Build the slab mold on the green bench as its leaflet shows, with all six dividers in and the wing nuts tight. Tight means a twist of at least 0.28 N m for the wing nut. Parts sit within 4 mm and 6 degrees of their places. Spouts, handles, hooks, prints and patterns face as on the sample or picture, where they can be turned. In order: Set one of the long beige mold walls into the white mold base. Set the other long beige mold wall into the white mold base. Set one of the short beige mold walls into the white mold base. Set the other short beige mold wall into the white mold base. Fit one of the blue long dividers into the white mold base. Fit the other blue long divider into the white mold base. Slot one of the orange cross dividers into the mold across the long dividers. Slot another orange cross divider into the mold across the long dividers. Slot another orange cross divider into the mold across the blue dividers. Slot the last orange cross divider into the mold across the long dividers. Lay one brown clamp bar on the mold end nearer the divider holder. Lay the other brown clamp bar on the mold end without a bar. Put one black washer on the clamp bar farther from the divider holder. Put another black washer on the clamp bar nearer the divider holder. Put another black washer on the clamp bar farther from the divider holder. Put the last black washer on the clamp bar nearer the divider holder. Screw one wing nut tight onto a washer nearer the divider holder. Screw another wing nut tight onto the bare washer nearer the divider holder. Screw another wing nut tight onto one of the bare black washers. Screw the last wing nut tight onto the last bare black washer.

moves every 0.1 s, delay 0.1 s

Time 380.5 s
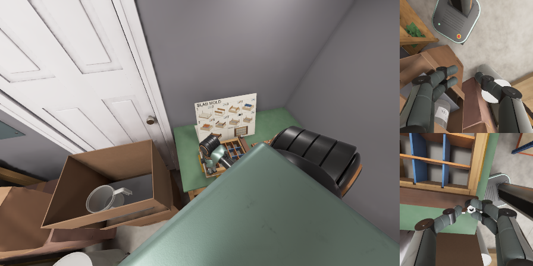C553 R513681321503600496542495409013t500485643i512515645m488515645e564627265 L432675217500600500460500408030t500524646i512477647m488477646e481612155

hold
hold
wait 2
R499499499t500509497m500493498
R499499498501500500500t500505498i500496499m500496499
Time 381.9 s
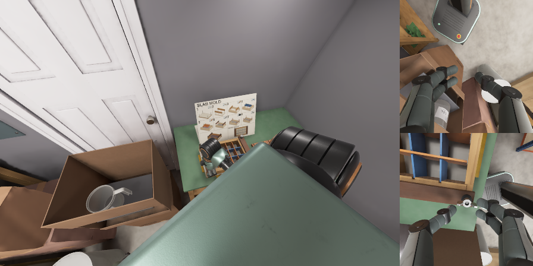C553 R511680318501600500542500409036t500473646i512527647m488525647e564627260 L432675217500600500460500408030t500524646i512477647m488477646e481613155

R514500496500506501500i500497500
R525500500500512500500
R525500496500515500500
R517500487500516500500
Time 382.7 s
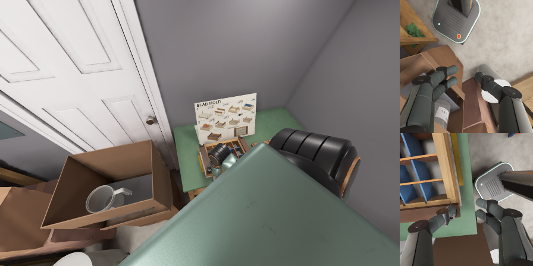C553 R519680310499600500514500401037t500471646i512525647m488525647e574622253 L432675217500600500460500408030t500524646i512477647m488477646e480612155

R474500497500516500500t500505499
R475500507500516500500t500504499
R481500517500515500500
R489500523500515500500
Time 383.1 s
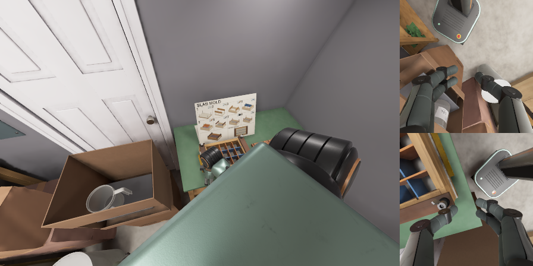C553 R510680309500600500491500400031t500477645i512525647m488525647e560625247 L432675218500600500460500408030t500524646i512477647m488477646e481613156

R499500524500515500500t500498501
R508500521500515500500t500496501
R515500513500515501500t500494501
R519500504500515500500t500493501
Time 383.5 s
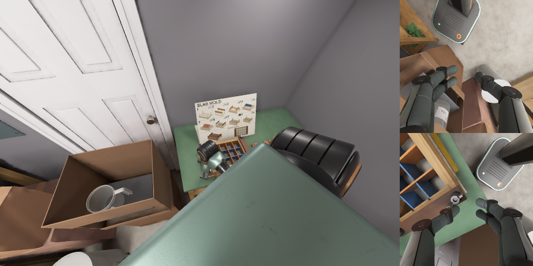C553 R509680316500600500470500405029t500479645i512525647m488525647e561627257 L432675217500600500460500408030t500524646i512477647m488477646e481612155

R518500494500516500500
R513500486500516500500t500496501
R504500480500516500500
R494499480500515500500
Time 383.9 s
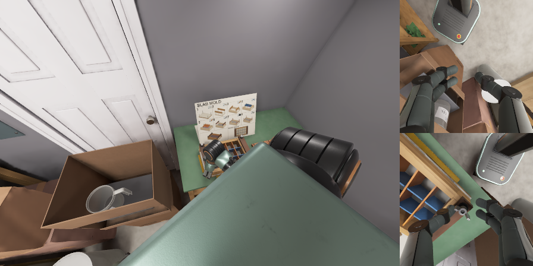C553 R515680315500600500450500413037t500471646i512525647m488525647e569624257 L432675217500600500460500408030t500524646i512477647m488477646e481612155

R484499484500515500500
R479500490500514500500t500504499
R484500495500509500500t500505499
Rt500506499
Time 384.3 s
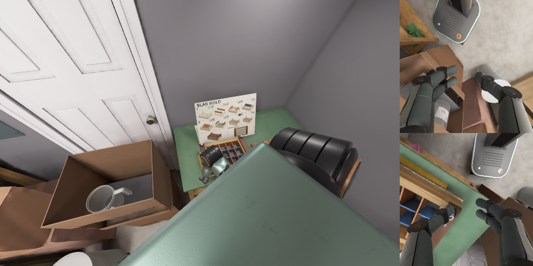C553 R510680309500600500433500426039t500469646i512525647m488525647e560625248 L432675217500600500460500408030t500524646i512477647m488477646e481613155

R498499500t500506499
Rt500506499
hold
R497499502500501500500t500504499
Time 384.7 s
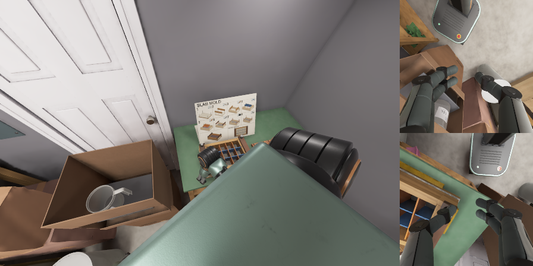C553 R509680309500600500431500428034t500474646i512525647m488525647e557625246 L432675217500600500460500408030t500524646i512477647m488477646e481613155

R490500507500506500500t500502499
R483500513500512500500
R485500520500515500500t500499500
R492500524500515500500
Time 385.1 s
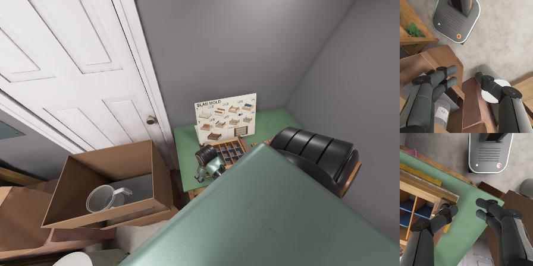C553 R505680311500600500425500434031t500477645i512525647m488525647e554626249 L432675218500600500460500408030t500524646i512477647m488477646e480613155

R502500525500515500500
R511500522500515500500t500497501
R519500513500516500500t500496501
R522500504500516500500
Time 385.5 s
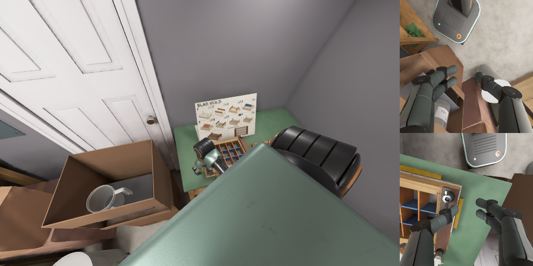C553 R505680320500600500413500452030t500478644i512525647m488525647e557628260 L432675217500600500460500408030t500524646i512477647m488477646e481612155

R520500493500516500500t500495501
R515500486500515500500t500495501
R505500481500516500500
R496500481500516500500t500497501
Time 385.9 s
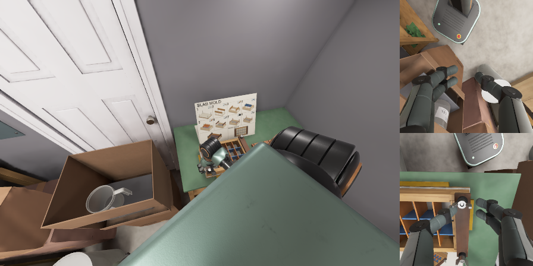C553 R512680319500600500404500472034t500474645i512525647m488525647e566626260 L432675217500600500460500408030t500524646i512477647m488477646e481612155

R486500486500515500500
R480500492500515500500t500501500
R478500503500515500500t500503500
R480499512500516500500t500505499
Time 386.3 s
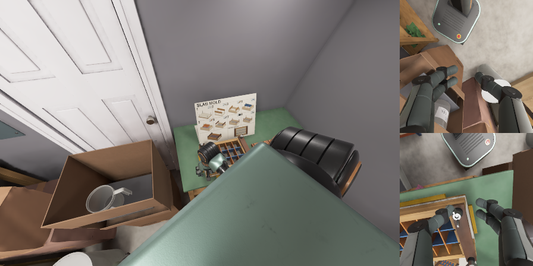C553 R508681314500600500400500493039t500469647i512525647m488525647e558627253 L432675217500600500460500408030t500524646i512477647m488477646e480613155

R487499521500516500500t500506499
R495500525500515500500
R506500526500515500500t500506499
R514500524501515500500t500503499
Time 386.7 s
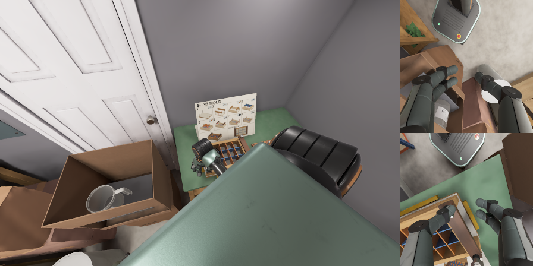C553 R503681320500600499401500516035t500473646i512525647m488525647e553629260 L432675218500600500460500408030t500524646i512477647m488477646e481613156

R521499516501515500500
R524500506501515500500
R523501494500515500500t500496501
R517500485500514501500t500495501
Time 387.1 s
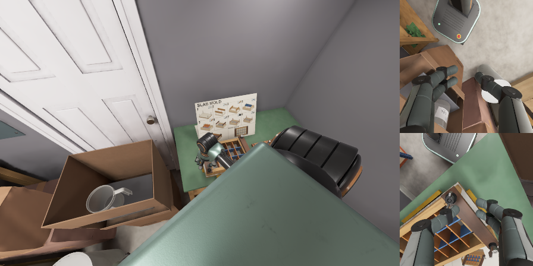C553 R509680326500600500407500537029t500479644i512525647m488525647e563628267 L432675217500600500460500408030t500524646i512477647m488477646e481612155

R506500480500509500500t500494502
R497500480t500494501
R497500488t500495501
R502500497
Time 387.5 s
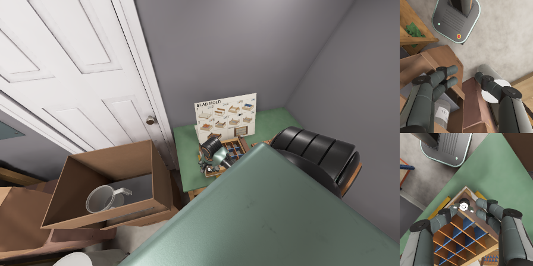C553 R512681320500600500413500549034t500474645i512525647m488525647e565626261 L432675217500600500460500408030t500524646i512477647m488477646e480612155

R506501504
R507501505t500501500
R505500504t500502500
hold
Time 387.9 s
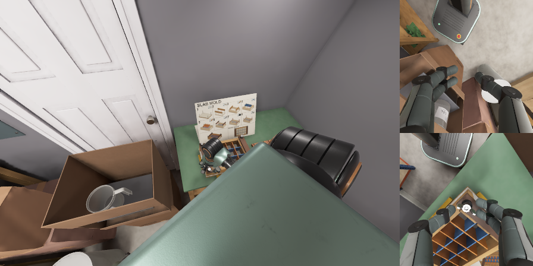C553 R514681320500600500413500549036t500472646i512525647m488525647e568626263 L432675217500600500460500408030t500524646i512477647m488477646e481613155

hold
hold
hold
R500500500500503500500t500505500i500495500m500495500
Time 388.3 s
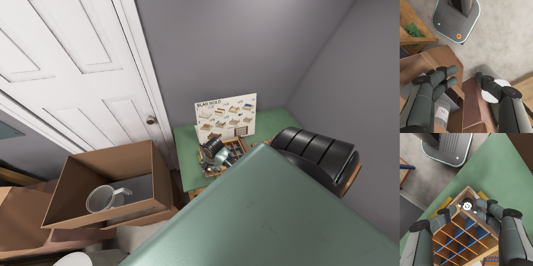C553 R514681320500600500413500549034t500474646i512525647m488525647e569625263 L432675217500600500460500408030t500524646i512477647m488477646e481613155

R499500501500506501500m500494500
R499500501500507501500t500506500i500495500
R499499501500508500500t500506500i500494500m500494500
R500499500500514500500t500502499i500498499m500498499
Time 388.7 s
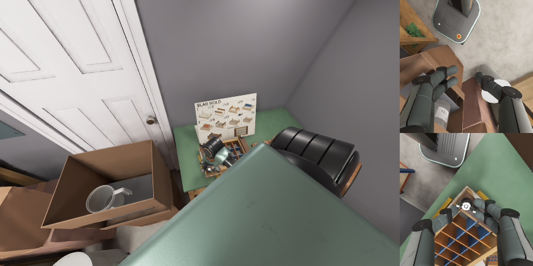C553 R514681321500600500416500555025t500478646i512521647m488520647e569625263 L432675217500600500460500408030t500524646i512477647m488477646e481612155

R501499499500522500500t500506498i500495498m500494498
R502500498500534500500t500503499i500498499m500498499
R501500498500544500500t500507498i500495499m500495499
R500499498500550500500t500510496i500493498m500493498
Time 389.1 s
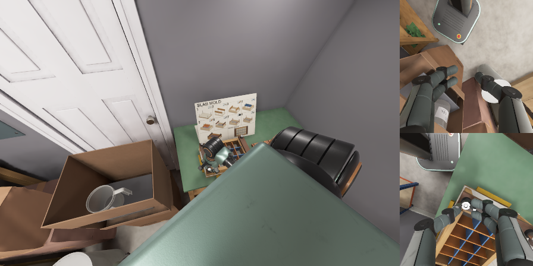C553 R514681321500600500437500577016t500483645i512516646m488515646e569625263 L432675217500600500460500408030t500524646i512477647m488477646e481612155

R500499497500551500500t500506498i500496499m500496499
R500499497500552500500t500503499m500499500
R499499498500551500500
R499499498500551500500t500501500i500499500m500502501
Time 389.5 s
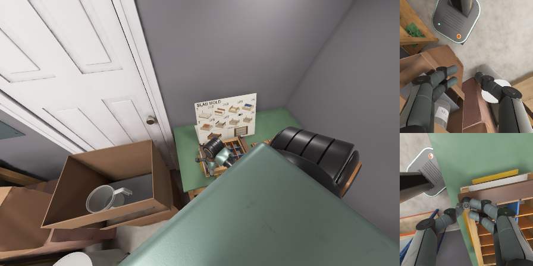C553 R515681320500600500502500600009t500486644i512514645m488511645e569625263 L432675217500600500460500408030t500524646i512477647m488477646e481613155

R498499498501552500500t500500501i500500501m500502501
R498500498501551500500
R498500498500551500500t500501500
R497500499500551500500i500499500
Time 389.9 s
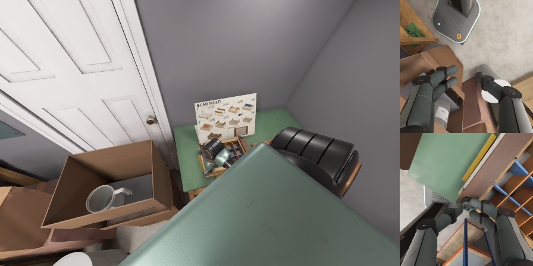C553 R514681319500600500568500573011t500486645i512514646m488513646e569625261 L432675217500600500460500408030t500524646i512477647m488477646e481613155

R497500499500551500500m500501500
R497500499500551500500t500499500
R498500500500550500500i500499500
R498500500500538500500i500501500m500501500
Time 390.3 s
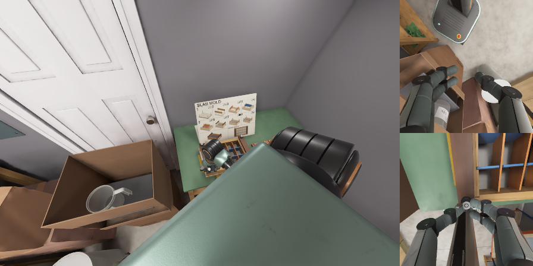C553 R513681318500600500599500511011t500486645i512515646m488513646e567626260 L432675217500600500460500408030t500524646i512477647m488477646e481612155

R498500500500526500500i500501500
R500500500500494500500
hold
hold
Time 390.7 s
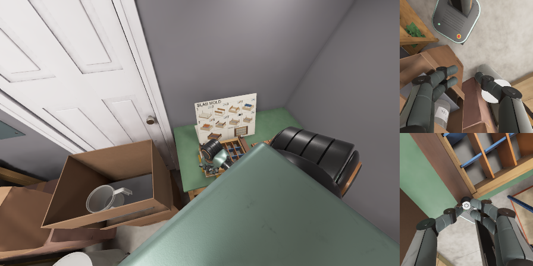C553 R513681318500600500598500481012t500486644i512515646m488514646e566626260 L432675217500600500460500408030t500524646i512477647m488477646e481613155

hold
hold
R500499500500495500500t500498501m500501501
R500497500500491500500t500493501i500506501m500507501
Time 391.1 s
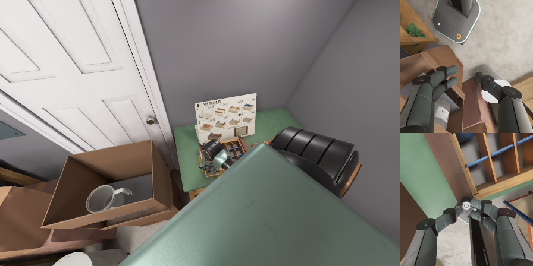C553 R513681318500600500599500489012t500485644i512515646m488514646e567626260 L432675217500600500460500408030t500524646i512477647m488477646e481613155

R500489500500493500500t500485501i500514501m500514501
R501480498t500483500i500517500m500517500
R502470492500501500500t500487500
R504463485500504500500
